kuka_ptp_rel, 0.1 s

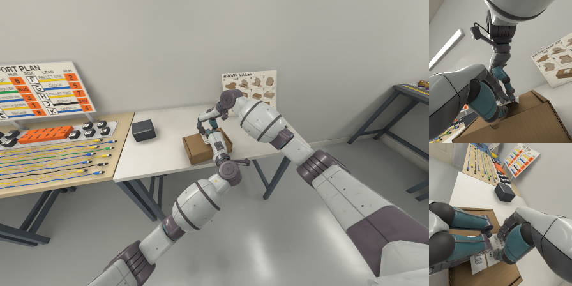R joints 71 27 -47 84 68 -71 -25, 798 -46 946, 1 1 -100, 45 89 1, 31, tips 21 32 154, 30 83 155, 6 83 155. L joints 41 8 -54 103 -61 -76 75, 723 -65 958, 78 17 -60, -56 -24 -79, 24, tips 22 -32 153, 30 -77 155, 5 -77 155. Torso joints 509. Base. Head -7 45. Camera 175 -10 1482, 70 -9 -71, -12 -99 0

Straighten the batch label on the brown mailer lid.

R: GRIP(30.6)
L: PTP_REL {A1 0.10, A2 0.04, A3 -0.15, A4 0.14, A5 0.07, A6 -0.22, A7 -0.07}
L: GRIP(26.5)
